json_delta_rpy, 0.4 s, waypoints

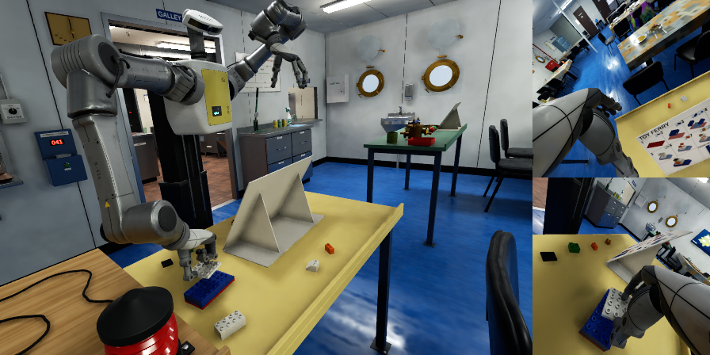R 310 -557 82, -1 9 -100, 15 99 9, 20, tips 16 25 122, 18 75 124, 7 48 69, -11 45 62. L 432 -42 542, -9 5 -99, -97 21 10, 104, tips 9 10 133, 25 -112 135, 6 -113 135, -11 -113 131. Base. Camera 683 -1054 477, -32 91 -27, 95 31 -8

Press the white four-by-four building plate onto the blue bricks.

{"right": {"position": {"x": -4.3, "y": -3.1, "z": -29.8}, "rotation": {"roll": -0.3, "pitch": -0.7, "yaw": -4.1}, "grip": 0.05, "thumb": {"thumb_x": 0.0, "thumb_y": 4.8, "thumb_z": -1.0}, "index": {"index_x": 0.6, "index_y": -4.5, "index_z": -1.3}, "middle": {"middle_x": 0.0, "middle_y": 0.0, "middle_z": -0.1}, "ring": {"ring_x": 0.0, "ring_y": -0.8, "ring_z": 0.6}}, "left": {"position": {"x": 0.1, "y": 0.2, "z": -0.1}}}
